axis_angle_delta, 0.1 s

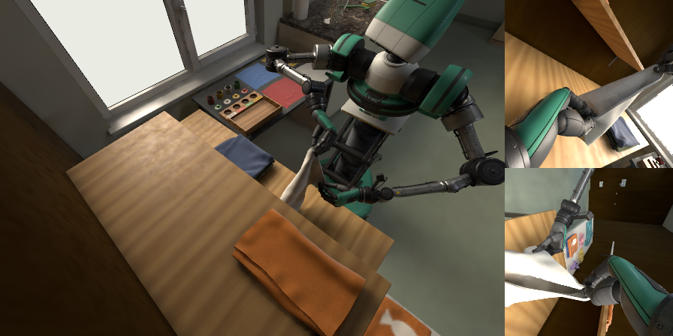R 545 -10 330, 79 10 -60, -13 99 0, 0, tips 16 41 124, 22 52 126, 5 49 125, -12 47 122, -28 49 109. L 531 47 156, -2 -98 -18, -100 3 -2, 0, tips 14 -41 125, 23 -52 126, 6 -51 125, -13 -47 122, -28 -49 109. Base. Camera 1035 202 949, -39 -43 -81, -69 73 -6

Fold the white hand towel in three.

right position: 0.4 -0.4 0.8; rotation: 0.07 -0.98 0.17 2.9; thumb: 0.6 4.4 -2.8; index: -0.3 -2.7 -1.4; middle: 0.0 -1.2 -0.7; ring: 0.0 0.0 0.0; little: 0.0 0.0 0.0
left position: 0.3 0.2 1.0; rotation: -0.22 0.11 0.97 8.2; thumb: 0.8 -4.6 -2.9; index: -0.5 2.8 -1.4; middle: -0.1 1.3 -0.7; ring: 0.0 0.0 0.0; little: 0.0 0.0 0.0
